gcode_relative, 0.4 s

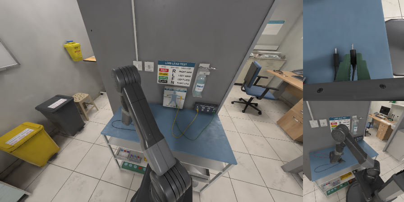R 395 194 38, 4 -57 -82, -100 -8 0, 11. Base. Camera -86 29 737, 76 24 -60, 31 -95 0

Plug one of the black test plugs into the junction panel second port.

G91 G1 X10.1 Y-28.2 Z76.1 A7.6 B0.5 C6.9 S0.0
